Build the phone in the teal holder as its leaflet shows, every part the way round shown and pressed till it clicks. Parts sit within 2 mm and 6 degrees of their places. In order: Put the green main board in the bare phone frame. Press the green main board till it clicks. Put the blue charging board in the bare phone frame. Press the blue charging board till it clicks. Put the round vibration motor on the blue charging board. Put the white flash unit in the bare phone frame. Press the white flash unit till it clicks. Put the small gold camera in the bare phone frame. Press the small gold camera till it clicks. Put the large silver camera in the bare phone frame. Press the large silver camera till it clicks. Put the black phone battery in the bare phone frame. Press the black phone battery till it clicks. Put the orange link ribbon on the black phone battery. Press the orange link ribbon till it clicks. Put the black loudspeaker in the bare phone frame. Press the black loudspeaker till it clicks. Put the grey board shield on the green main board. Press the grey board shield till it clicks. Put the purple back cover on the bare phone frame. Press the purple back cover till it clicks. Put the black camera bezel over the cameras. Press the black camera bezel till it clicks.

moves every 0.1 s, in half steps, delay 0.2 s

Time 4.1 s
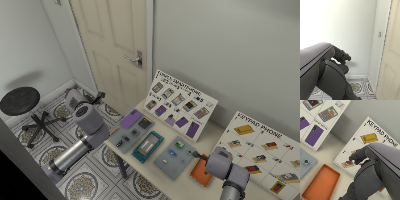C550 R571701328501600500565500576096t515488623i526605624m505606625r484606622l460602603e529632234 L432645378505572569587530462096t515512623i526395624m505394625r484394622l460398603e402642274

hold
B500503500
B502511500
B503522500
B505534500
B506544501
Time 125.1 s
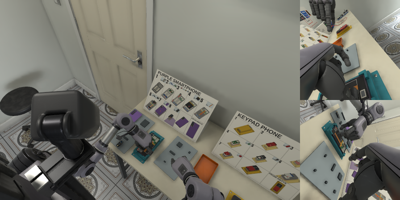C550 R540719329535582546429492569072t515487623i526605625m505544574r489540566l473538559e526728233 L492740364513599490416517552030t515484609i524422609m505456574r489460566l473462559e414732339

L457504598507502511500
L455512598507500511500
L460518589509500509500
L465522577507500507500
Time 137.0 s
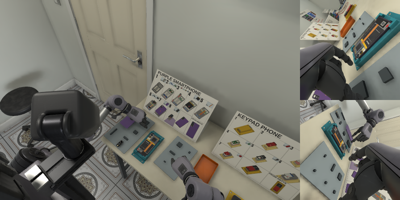C550 R540719329535582546429491569072t515487623i526605625m505544574r489540566l473538559e526728233 L482739409532591527419511558047t515495625i524411626m505457573r489460565l473462559e399723359

L436518558523500488500t500503500
L454522544519500492500
L472522525513500495500
L489516511508500497500
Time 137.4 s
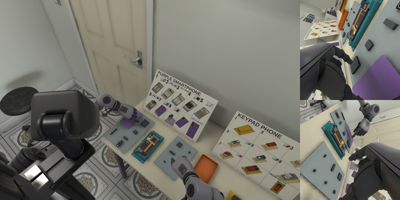C550 R540719329535582546429491569072t515487623i526605625m505544574r489540566l473538559e526728233 L471741419538584539420509559054t515501624i525407626m505457574r489460566l473462559e386721360

L496506504
hold
hold
L500506500
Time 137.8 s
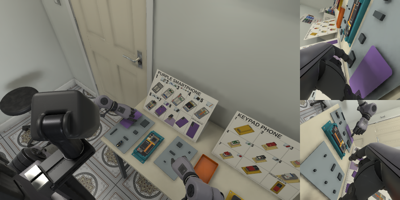C550 R540719329535582546429492569072t515487623i526605625m505544574r489540566l473538559e526728233 L470743421539582542420508559054t515501625i525407626m505457574r489460566l473462559e384721360

L500514498
L500524498
L500528500
L500522500
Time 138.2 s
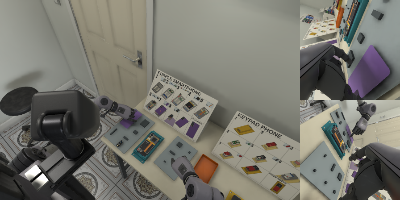C550 R540719329535582546429492569072t515487623i526605625m505544574r489540566l473538559e526728233 L470746420539582542420508560054t515501625i525407626m505457574r489460566l473462559e384722359

L500510500
L500504500
hold
hold
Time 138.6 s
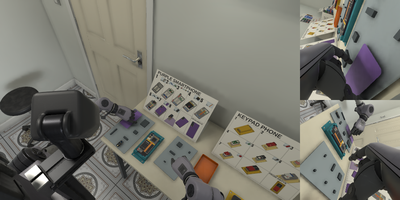C550 R540719329535582546429492569072t515487623i526605625m505544574r489540566l473538559e526728233 L470749421539582542420508559054t515501625i525407626m505457574r489460566l473462559e384723358

Lt500499500i500501500
Lt500496500i499505500
Lt500492500i499508500
Lt500490500i500505500
Lt500496500i500504500
Lt500499500i500502500
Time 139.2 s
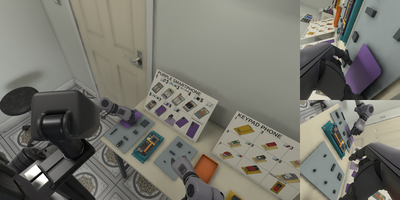C550 R540719329535582546429492569072t515487623i526605625m505544574r489540566l473538559e526728233 L470749421539582542420508559046t515495625i524413626m505457574r489460566l473462559e384723358

Lt500499500i500503500m500500498r500500498l500500499
Lt500498500i500503500m500500497r500500497l500500498
Lt500497500
Lm500500498r500500498l500500498
hold
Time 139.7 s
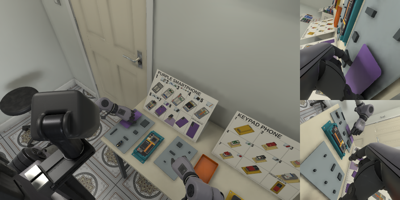C550 R540719329535582546429492569072t515487623i526605625m505544574r489540566l473538559e526728233 L470749421539582542420508559046t515496624i524414626m505456572r489460564l473462558e384723358

hold
L500494500
L502490498
L505482494
L509476485
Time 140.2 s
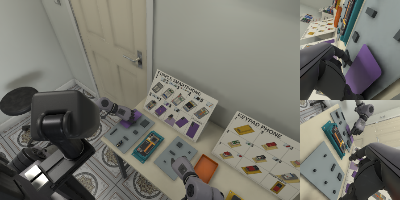C550 R540719329535582546429492569072t515487623i526605625m505544574r489540566l473538559e526728233 L470748420539582542420508559046t515495624i524414626m505456571r489460563l473462557e384723358

L521472464
L536472441
L550474420500498500500
L555478409
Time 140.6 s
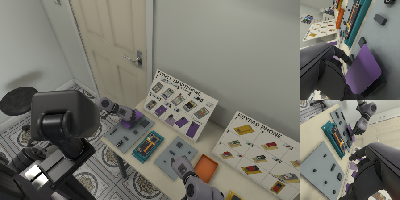C550 R540719329535582546429492569072t515487623i526605625m505544574r489540566l473538559e526728233 L474743414539582542420507559046t515495624i524414626m505456571r489460563l473462557e385724356

L559484401
L559488401
L562494399498498500500
L559498403
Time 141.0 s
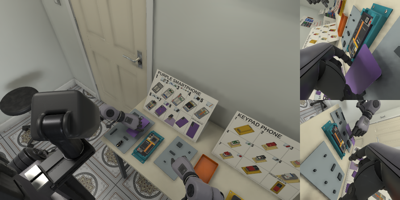C550 R540719329535582546429492570072t515487623i526605625m505544574r489540566l473538559e526728233 L485739395538582543419507558046t515495624i524414626m505456571r489460563l473462557e393731346

L552504414
L543508430500500498500
L529512450
L517512471
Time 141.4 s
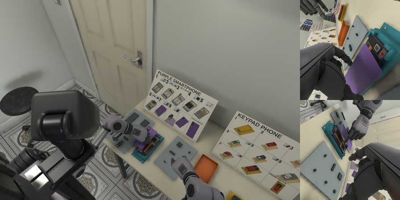C550 R540719329535582546429492570072t515487623i526605625m505544574r489540566l473538559e526728233 L496740377538582544418507557046t515495624i524414626m505456571r489460563l473462557e405737330

L507508487
hold
hold
hold
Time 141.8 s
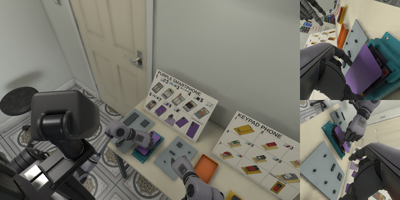C550 R540719329535582546429492569072t515487623i526605625m505544574r489540566l473538559e526728233 L499741373538581544418508557046t515495624i524414626m505456571r489460563l473462557e407738325

L500504500
L500508500
L500516500498498502500
L500520500
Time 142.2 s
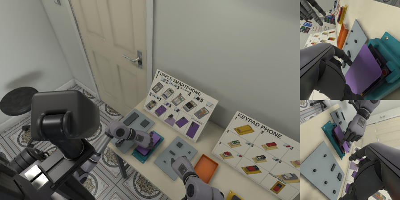C550 R540719329535582546429492569072t515487623i526605625m505544574r489540566l473538559e526728233 L499742373538581544418508557046t515495624i524414626m505456571r489460563l473462557e407738325

L500516500
L500508500500498500500
L500502500
hold
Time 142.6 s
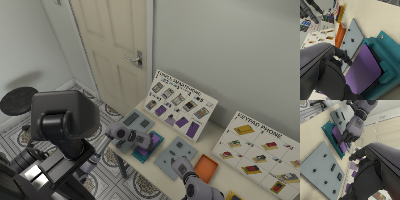C550 R540719329535582546429492569072t515487623i526605625m505544574r489540566l473538559e526728233 L499745373537582543417508556046t515495624i524414626m505456571r489460563l473462557e406738324

hold
hold
L500502500
Lt501498500m500500499
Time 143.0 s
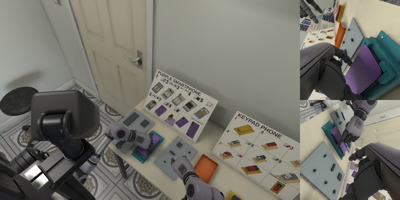C550 R540719329535582546429492569072t515487623i526605625m505544574r489540566l473538559e526728233 L499745373537582544417508556046t515495624i524414626m505456571r489460563l473462557e406739324

Lt500499500i500501500m500500499
Lt500501500i500499500m500500501
Lm500500501
Lt500501500i500499500
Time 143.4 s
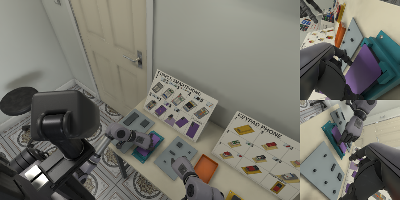C550 R540719329535582546429492569072t515487623i526605625m505544574r489540566l473538559e526728233 L499746373537582544417508556047t515496624i524412626m505456571r489460563l473462557e406739323

Lt500502500i500499500
Lt500504500i500497500
Li500495500r500500501
Lt500502500m500500502r500500502l500500502
Lr500500503
Lm500500503l500500502
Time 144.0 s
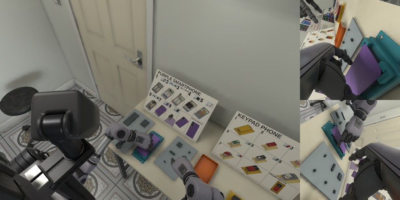C550 R540719329535582546429492569072t515487623i526605625m505544574r489540566l473538559e526728233 L499746373537582544417508556053t515500624i525408626m505457572r489460564l473462557e406739323

L500496500
L500490500l500500501
L500484500
L500484500
L500488500
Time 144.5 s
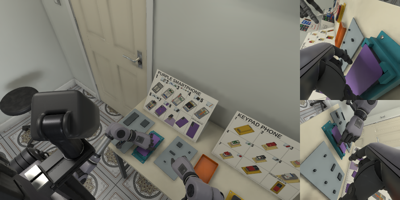C550 R540719329535582546429492569072t515487623i526605625m505544574r489540566l473538559e526728233 L499744373537582544417508556053t515500624i525407626m505456574r489460566l473462559e407738324

hold
hold
hold
L511498491498502498500
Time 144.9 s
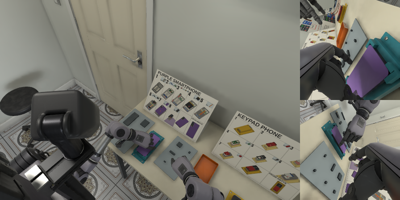C550 R540719329535582546429492569072t515487623i526605625m505544574r489540566l473538559e526728233 L499742373537582544417508556053t515500624i525407626m505456574r489460566l473462559e407738325

L524494482495502493500
L537492471493502491500
L541492466493502489500
L533498473495502491500
L517504486495500493500
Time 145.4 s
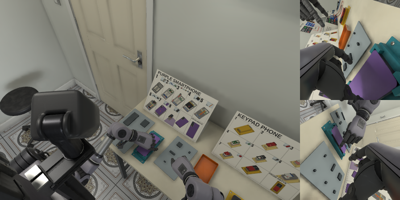C550 R540719329535582546429492570072t515487623i526605625m505544574r489540566l473538559e526728233 L504741368541582540419513557053t515500624i525407626m505456574r489460566l473462559e412738320

L506508497
L500510500500500500500
L500510500
L500512498
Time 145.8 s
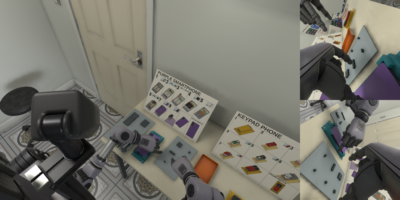C550 R540719329535582546429492569072t515487623i526605625m505544574r489540566l473538559e526728233 L508742366544581538419518556053t515500624i525407626m505456574r489460566l473462559e414738317

L500514500t501501500
L500516502
L500516502t503501500
L500512502t504501500
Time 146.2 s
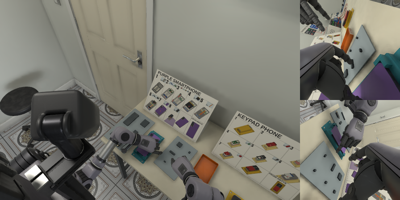C550 R540719329535582546429492569072t515487623i526605625m505544574r489540566l473538559e526728233 L508743365544581539419517556053t512500624i525407626m505456574r489460566l473462559e414738316

L502500502t506501500
L499484506
L491470515t506501501
L480464522t502500500
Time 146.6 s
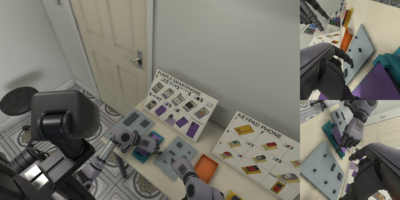C550 R540719329535582546429492570072t515487623i526605625m505544574r489540566l473538559e526728233 L508743365543581539419516556053t514500624i525407626m505456574r489460566l473462559e414738317

L482478518t498500500
hold
hold
L502500498t499500500
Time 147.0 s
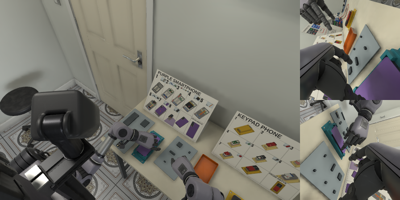C550 R540719330535582546429491569072t515487623i526605625m505544574r489540566l473538559e526728233 L505737369544581538419517557054t517500624i525407626m505456574r489460566l473462559e412738323

hold
Lt499501500i500498500
Lt500505500i501494500
Lt500509500i501490500
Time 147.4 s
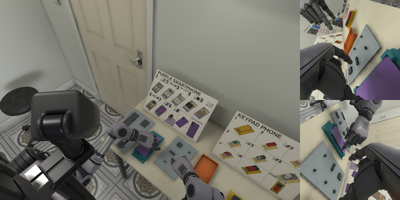C550 R540719329535582546429492569072t515487623i526605625m505544574r489540566l473538559e526728233 L505737369544581538419517556054t515500624i525407626m505456574r489460566l473462559e412738323

Lt500510499i501490499
Lt500507499
hold
hold
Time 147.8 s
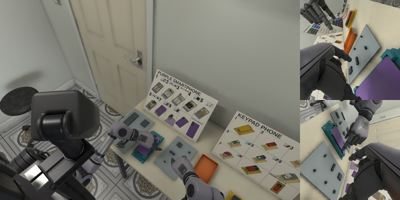C550 R540719329535582546429492569072t515487623i526605625m505544574r489540566l473538559e526728233 L505737369544581538419517556070t515511623i526395625m505456574r489460566l473462559e412738323

hold
L480500504493500505500t500495501i500502500
L457502508489500511500t500491501i499505501
L434504514484500517500t500488501i499508501
L424504515480500518500t500489500i499509501
L420504515478500520500t500489494i499510500
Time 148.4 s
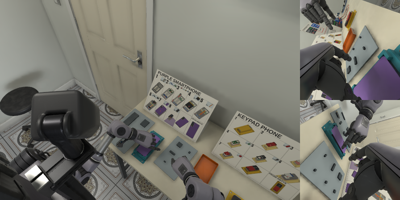C550 R540719329535582546429492569072t515487623i526605625m505544574r489540566l473538559e526728233 L499738369540585534418516556063t515505624i526399625m505456574r489460566l473462559e406737329

L420506515480498522500t500489490i499511496
L420508515480498522500t500489486i499511491
L420510515478500522500t500490488i499510487
L420512517478500522500t500490493i499509488
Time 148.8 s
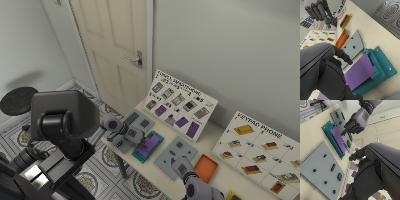C550 R540719329535582546429491569072t515487623i526605625m505544574r489540566l473538559e526728233 L482739372527594521416512553041t515490618i524413624m505456574r489460566l473462559e393734340

L422514517478500520500t500490497i499509492
L426516513480498520500i499510496
L435520512482500518500i499510499
L453522508487500515500i499505500
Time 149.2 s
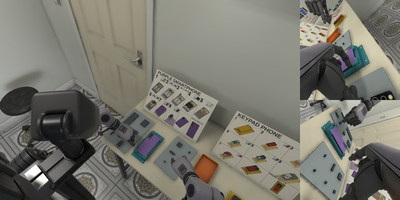C550 R540719329535582546429491569072t515487623i526605625m505544574r489540566l473538559e526728233 L465742375513599506415508551022t515478608i523425610m505456574r489460566l473462559e381729347

L471522505491500509500i499504500
L488512503495500506500
Lt500499500
Lt500501500i500502500
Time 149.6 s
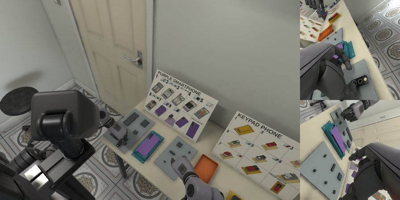C550 R540719329535582546429492569072t515487623i526605625m505544574r489540566l473538559e526728233 L456746376504600498414505550015t515475608i523433610m505456574r489460566l473462559e377727349

Lt501495499i500506498m500500498r500500499l500500499
L500502498t500498500i500499500m500500501r500500501l500500501
L500508500m500500501
L500514500i500496501m500500501r500500501l500500501
